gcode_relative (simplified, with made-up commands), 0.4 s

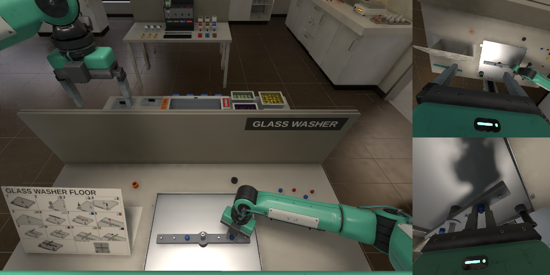R 328 -96 86, -30 15 -94, -49 -87 2, 17. L 505 249 584, 0 0 -100, 0 -100 0, 110. Base. Head 0 48. Camera 134 1 867, 67 0 -75, 0 -100 0

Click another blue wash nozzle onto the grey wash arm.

T1 G91 G1 X0.6 Y-0.6 Z-2.4 A1.0 B0.1 C0.3 S38.9
